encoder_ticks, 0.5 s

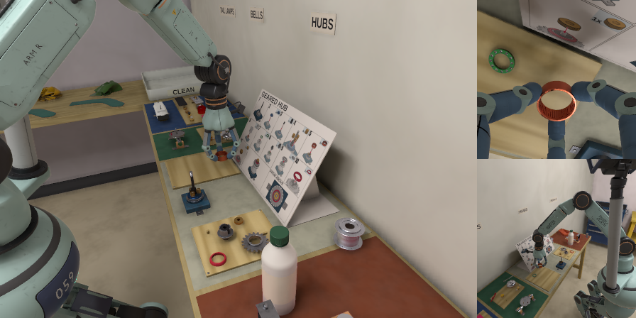R joints -45 33 97 -12 42 131, 346 376 60, 0 1 -100, 22 -98 -1, 33, tips 0 -24 147, 22 12 147, -21 12 147. Torso joints 146. Base. Camera 426 -438 490, -3 87 -48, 100 0 -6
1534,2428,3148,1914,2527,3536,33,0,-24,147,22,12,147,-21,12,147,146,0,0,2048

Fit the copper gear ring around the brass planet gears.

1619,2224,3357,2001,2518,3069,18,0,-13,142,9,5,140,-7,4,140,146,0,0,2048
